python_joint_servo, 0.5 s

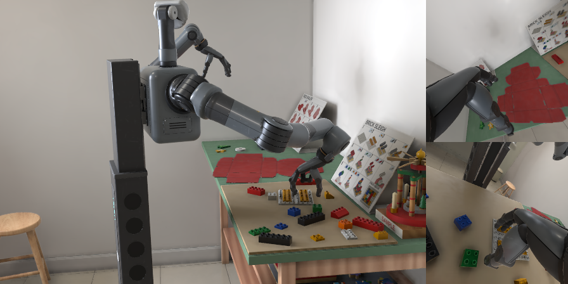R joints 46 51 -53 90 104 -89 -96, 496 -179 67, 1 0 -100, -71 70 -1, 70, tips 17 5 123, 27 89 125, 6 94 124, -13 40 67. L joints -28 73 70 126 93 -96 15, 363 486 447, 0 0 -100, -100 0 0, 96, tips 17 13 122, 29 -106 123, 6 -107 125, -18 -107 121. Torso joints 681. Base. Camera -284 -1769 629, 26 94 -21, 96 -27 -3
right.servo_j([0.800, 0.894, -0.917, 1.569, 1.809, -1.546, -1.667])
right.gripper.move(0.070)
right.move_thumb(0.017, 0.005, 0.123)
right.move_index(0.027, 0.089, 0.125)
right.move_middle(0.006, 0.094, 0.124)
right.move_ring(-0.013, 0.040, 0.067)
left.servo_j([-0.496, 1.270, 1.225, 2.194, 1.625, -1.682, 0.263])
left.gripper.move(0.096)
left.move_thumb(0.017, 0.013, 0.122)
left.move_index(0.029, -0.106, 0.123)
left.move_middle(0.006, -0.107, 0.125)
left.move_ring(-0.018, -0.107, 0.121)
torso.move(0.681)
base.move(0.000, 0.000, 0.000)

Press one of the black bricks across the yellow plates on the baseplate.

right.servo_j([0.573, 1.227, -0.801, 1.730, 1.935, -1.348, -1.596])
right.gripper.move(0.035)
right.move_thumb(0.018, 0.030, 0.121)
right.move_index(0.026, 0.071, 0.124)
right.move_middle(0.006, 0.078, 0.123)
right.move_ring(-0.013, 0.040, 0.065)
left.servo_j([-0.496, 1.271, 1.224, 2.193, 1.624, -1.681, 0.263])
